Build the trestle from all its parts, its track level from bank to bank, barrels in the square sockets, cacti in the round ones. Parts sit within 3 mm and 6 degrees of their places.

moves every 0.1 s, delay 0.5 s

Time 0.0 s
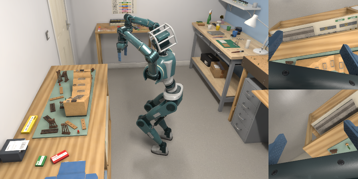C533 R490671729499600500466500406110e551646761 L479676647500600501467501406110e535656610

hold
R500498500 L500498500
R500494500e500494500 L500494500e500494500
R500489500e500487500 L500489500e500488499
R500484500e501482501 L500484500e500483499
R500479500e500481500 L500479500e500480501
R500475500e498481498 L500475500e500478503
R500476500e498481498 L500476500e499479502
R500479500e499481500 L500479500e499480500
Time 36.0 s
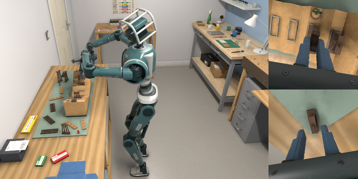C533 R396741744500600500406500534030e467665756 L389723651470595497493501600014e426669580

R500508500 L498503499
R500513500 L498503499
R500516500501500500500 L500502500
R499515500 L500503500
R500511500 L500504500
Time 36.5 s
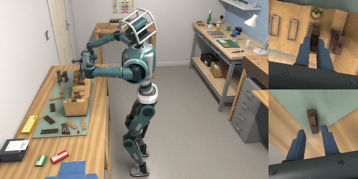C533 R396741744500600500406500534030e467665756 L389723651469595497493501600014e426670580

R500506500 L500504500
R500502500500500501479 L500503500
R500500500 L500505500
L500506500
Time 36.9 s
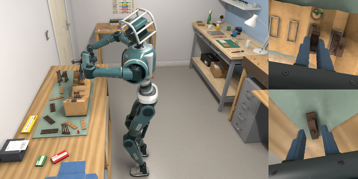C533 R396747744500600500406500534030e466667755 L388724651469595497493501600014e426670580

L500507500
hold
hold
R500500500500500500495
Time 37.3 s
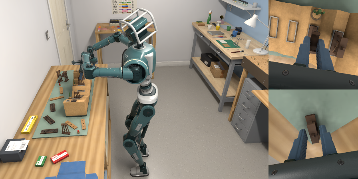C533 R396749744499600501406499534020e465668755 L388725651469595497492501600014e426671580

R500500500
L500500500
hold
hold
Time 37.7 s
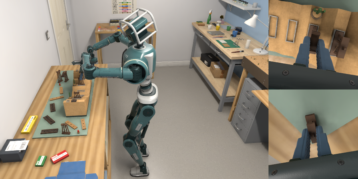C533 R396749744499600501406499534013e465668755 L389726651469595497493500600014e426671580

hold
R500497500 L500500500500500500510
R500493499 L500500500500500500508
R500482497500501500500
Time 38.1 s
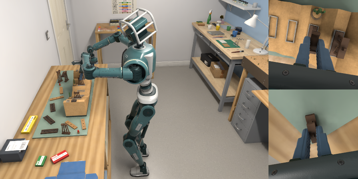C533 R395749744499600501406499534013e465668755 L389726651470595497493501600014e426671580

R499471492500504500500
R497462479500509500500 L500497500
R495457466500514499500 L500493500
R493454453500519499500 L500482499
R493454444500523500500e484477483 L501472498
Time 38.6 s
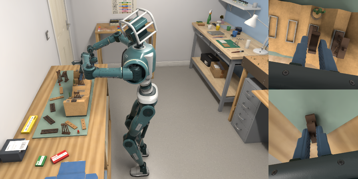C533 R396748744499600501406499534013e466667755 L389726651470595497493501600022e426671580

R493456441500525500500e482474478 L506469492500500498500
R493461441499525500500e479477474 L513473483501500496500
R493470440499525500500e478481471 L522483471501500494500
R492481440500525500500e477485467 L530493460501500491500
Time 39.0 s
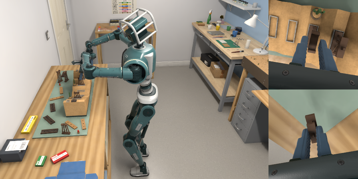C533 R394732735499600501411499546013e466661754 L389725651470595497493501600022e426671580

R492491441500525500500e477490465 L535498454501500489500
R493497441500525501500e478493463 L537501452500501489500
R493500440499526501500e479495460 L537501453500500489500
R493501441499526501500e481496458 L534501456500500489500
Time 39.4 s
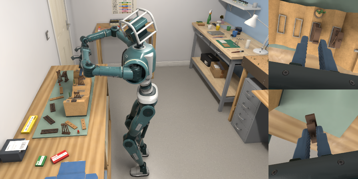C533 R391712709500600500434499575013e457651745 L391713647472596498492500600022e427665575

R493501441500525501500 L526501466501500491500
R493500442500524501500 L517502477500500494500
R493500444499523501500 L509502488
R494500449499522501500 L503501496500500498500
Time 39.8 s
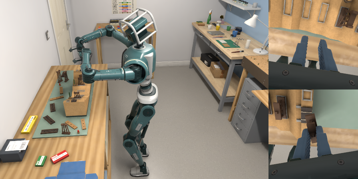C533 R388707683500600501467499594013e447646729 L406711628486599499493500600022e430666555

R496500461500517500500
R497500474500511500500 L500501500
R498501487500506501500
R499501496
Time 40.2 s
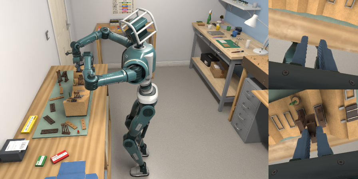C533 R385707656499600500505500600013e439645708 L417711612498600500493500600022e436668540

hold
R500500500499500500500
hold
hold
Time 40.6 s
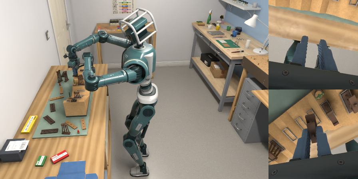C533 R383707638499600500531500595013e436647691 L418711611500600500493500600022e436668539

B500500504
B500500515
B499501531
B499501546
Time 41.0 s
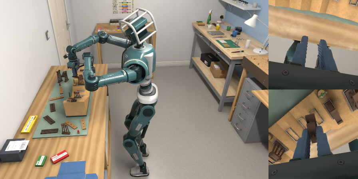C533 R383708637498600500532501595013e436647691 L418711611500600500493500600022e436668539

R501500499501500500500 B499501557
R500500500 B499502564
B499502566
B499502565
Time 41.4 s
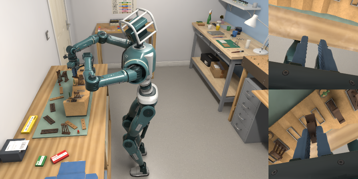C533 R383708635499600499531501595013e435647689 L419711609500600500491500600022e438668537

B499501559
B499501548
B499501536
B499500520
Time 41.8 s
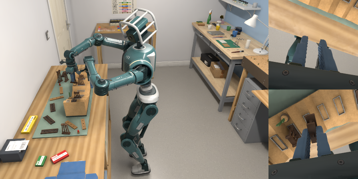C533 R385708612499600500515500599013e427647674 L425711592500600500474500597022e456668524

hold
hold
hold
hold
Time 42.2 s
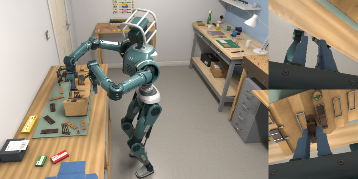C533 R392708587499600500496500600013e422647655 L434711575500600500457500590022e477668514

hold
hold
hold
R500504498500500499500 L498500496500498500509
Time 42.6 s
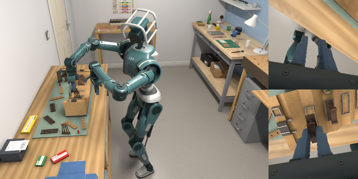C533 R393708582499600500493500600013e421647652 L436711572500600500454500589022e482668513

R501509496501500498500 L495499490500494500500
R501519496 L488499476500485500500
R500525498 L481501462500477500500
R500521500 L476507452500471500500
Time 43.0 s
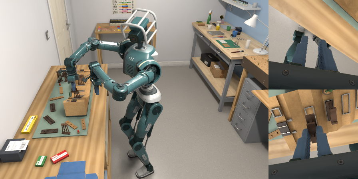C533 R393708582499600500493500600013e421647652 L436711572500600500454500589022e481668513

R500513500 L473515446500467500500
R500506500 L471528444500466500500
L470540442500465500500
L472546444500466500500
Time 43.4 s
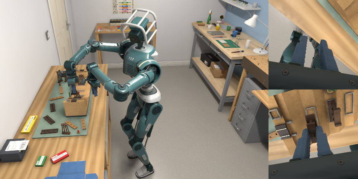C533 R394714581501600501493500600013e421650650 L432711564500600500440500580028e483668511

L474548448500468500500
L479545459500475501500
L485539471499482501500
L492525485499491501500
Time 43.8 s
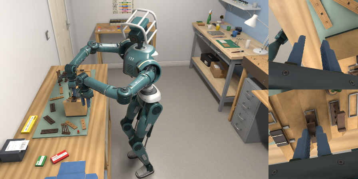C533 R394719581500600500493500600013e421653650 L420720541500600500409500541031e488671508

L496513496500497501500
L498505500
hold
hold
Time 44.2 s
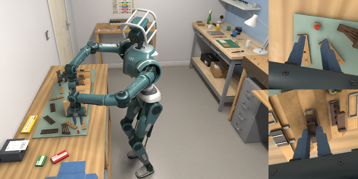C533 R394719581500600500493500600013e421653650 L410740520501600501400501499031e485679511

hold
hold
R500502500 L501502501499501500500
R500504501500499500500 L501504501
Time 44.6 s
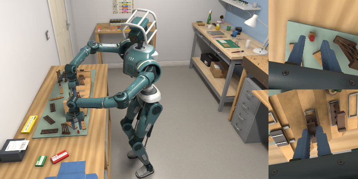C533 R394719581500600500493500600013e421653650 L409746518500600500400500493031e484683512

R500507501 L501509501500502499500
R500509500 L501513502500503499500
R500508500 L501517502500503500500
R500506500 L501519501500502500500
R500504500 L500516501
R500504500 L500511501
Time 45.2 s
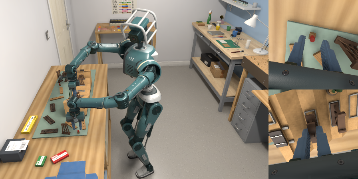C533 R394720581500600500492500600013e420653650 L409747518500600500400500494031e484683512

R500504500 L500505500
R500506500
hold
hold
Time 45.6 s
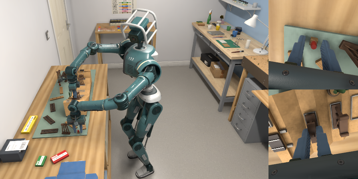C533 R394723581500600500492500600013e420655650 L409754519501600500400501498031e483686513

hold
L499498500
L499495500500500500478
L499495500
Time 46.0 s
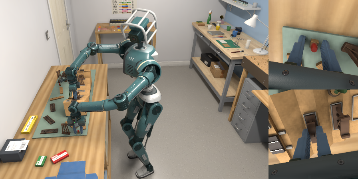C533 R394724581501600500492500600013e420656650 L409756519501600500400501498031e483687514

hold
hold
hold
hold
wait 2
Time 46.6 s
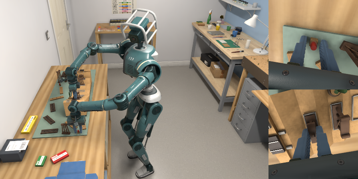C533 R394724581501600500492500600013e420656650 L409755519501600500400501498021e483686514

R500501500500500500510
R500501500500500500509
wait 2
R500500500 L500498500
L500496500
R500498500 L500487501
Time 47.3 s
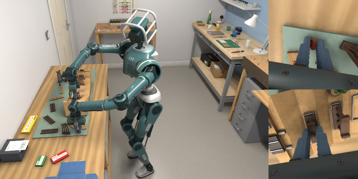C533 R394724581501600500492500600014e420656650 L409754519501600500400501498013e483686514

R500494500 L500475501
R500486500 L497465506
R499478500 L493457514
R494477504500499501520 L486453527500499500500
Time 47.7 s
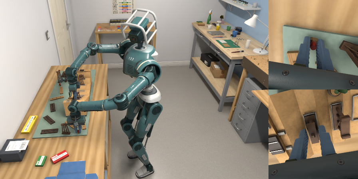C533 R394725581501600500492500600022e420656650 L409754519501600500400501498013e483686514

R486484510499498503500 L478452540
R475492519499496504500 L473456549500498499500
R462497528499493506500 L471462553500497500500
R453503534499491508500 L471472553500498500500
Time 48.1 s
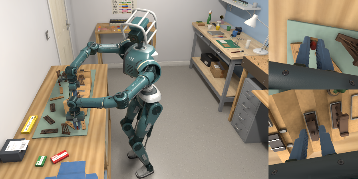C533 R394722581500600500492500600022e420655650 L409744520500600500400500498013e483682513

R451509537499491508500 L473484550500498500500
R450518537498491508500 L476494543
R449530537497490509500 L482499532500499500500
R451540536497490509500 L490500518
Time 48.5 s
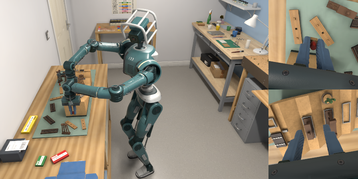C533 R388714585497600499488500599042e419651654 L400723536501600499400501496013e473673520

R453546535498491508500 L496501507
R460545529498493507500
R471540521498495505500 L499501500
R482529513498496504500
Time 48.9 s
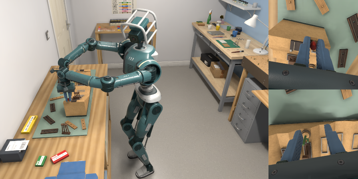C533 R366718601485599496475500597042e415654666 L388715558501600499400501493013e460668538

R492517505499498502500
R498507501
hold
hold
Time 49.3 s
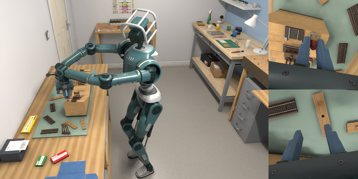C533 R346737616474596489462500592042e412667673 L385715563501600499400501492013e457668544

hold
R499504499 L500502500
R499507499 L500504501500499500500
R500511498500499500500 L500506501
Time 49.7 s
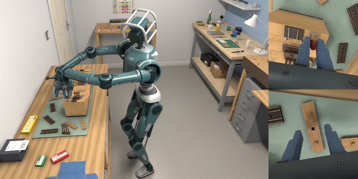C533 R341745620472595487459500591042e412673673 L385715563501600499400501492013e457668544

R500513499 L500507501
R500512499500499501500 L500506500
R500509499 L500505500
L501504500
R500501501500500500478 L500504500
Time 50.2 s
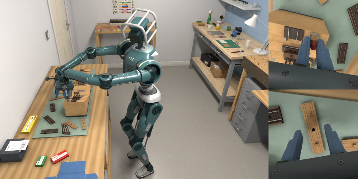C533 R340747620472595487459500591042e412675672 L385716563501600499400501492013e457668544

L500504499
R500500500 L500505500
L500505500500500500500
hold
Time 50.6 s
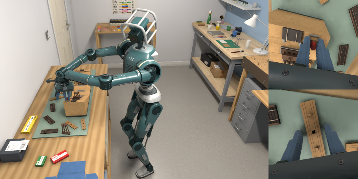C533 R340752619471595487457500591042e413678671 L385719563501600499400501491013e457670544

hold
R500500500500500500494
hold
hold
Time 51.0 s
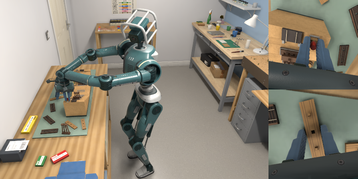C533 R341752620471595487457500590026e413678671 L385719563500600499400500492013e457670544

R500497500 L501501499500500500510
R500492500 L501501499500500500509
R500480500 L500500500
R501470501500499500500
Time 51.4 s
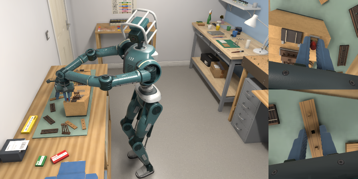C533 R341752619471595487458500591025e413678671 L385720563500600499400500492013e457671543

R507460507500494499500e498469522 L500496501e500500500
R515454515500488499500 L500491500
R526452527500480499500 L501480500
R536454536500472499500 L502473499500500500520e500482500
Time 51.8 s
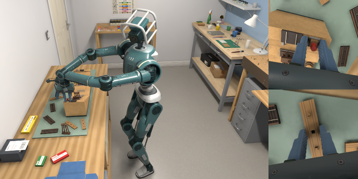C533 R341750620471595487457500590025e413677672 L385721563500600499400500492022e458671543

R542459541500468499500 L509476494500498500500
R544468543500466498500e522488563 L518488486500496500500
R545480543500465498500 L529509475501493500500
R545491543500466499500 L538531467501491500500
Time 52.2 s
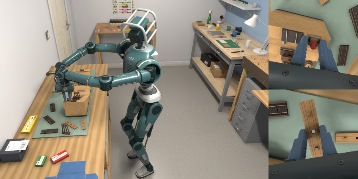C533 R344734623472595484449500586025e412664682 L385719563500600499400500492022e458670543

R544498543500467499500 L542543464501490500500
R541499540500469498500 L541547466500490500500
R531500532500476499500 L533548474500492500500
R521501521501484499500 L521547483501495500500
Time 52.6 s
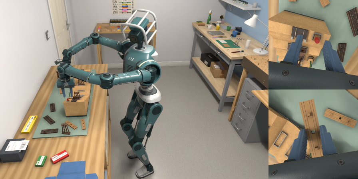C533 R361716640482595474416499555025e419655711 L389710560500600499401500489042e460665538

R511504512501491499500 L511543490500497499500
R504505504500496499500 L504535496
R501504501 L500522499
L500512500
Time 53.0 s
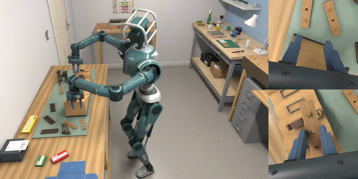C533 R381714658497595468400499508025e432659732 L407727545499600500403499474042e477675516

hold
L500501500
hold
hold
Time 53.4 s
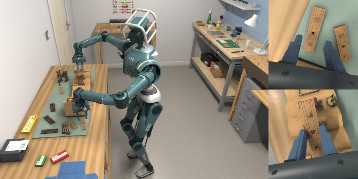C533 R387715664503595469400500492025e436661737 L413745540500600500405499469042e483683513

R500502500 L500504500
R500504500 L500508500
R501507501 L500512500500501499500
R501509501 L500513500
R500508500500501500500 L500512501
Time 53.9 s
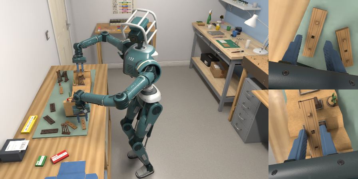C533 R387715664503595469400500492025e436661737 L413748540500600500405500469042e483684513

R500506500 L500509500
R500504500 L500505500
R500504500e500498500 L500501500500500500478
R500504500e500498500
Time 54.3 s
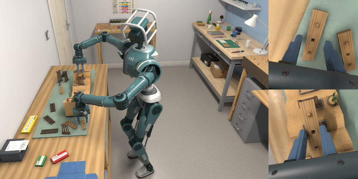C533 R387717665503595469400500492025e436661737 L413752540501600500405500470042e483686514

R500503500e500500500 L500500500
hold
hold
hold
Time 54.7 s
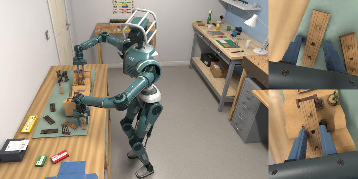C533 R387720665503595469400500493025e435662737 L413756540501600500405500470042e483687514

L500500500500500500494
hold
hold
R500500500500500500500
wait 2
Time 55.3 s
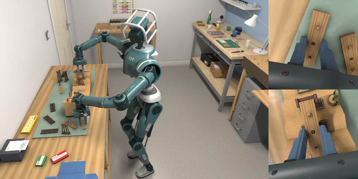C533 R387720664502595469400500493025e436662737 L413755540500600500405500470025e482687514

hold
R500500500500500500510 L500497500
R500500500500500500509 L500493500
L500482500
L500471500
R500497500 L500462500
R500492501 L500457500
R499487501 L500453501
R497485502501500500496 L500454501500501499500
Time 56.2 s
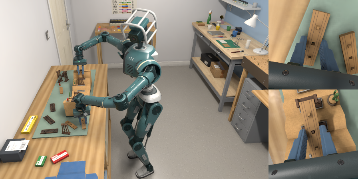C533 R387720664502595469400500492025e436662737 L413754540500600500405500470025e483687514

R489490506503502500500 L497456507
R479497512504505500500 L493461515500502500500
R466500522507508500500 L486470528500505500500
R454501530510510500500 L481481541500506500500
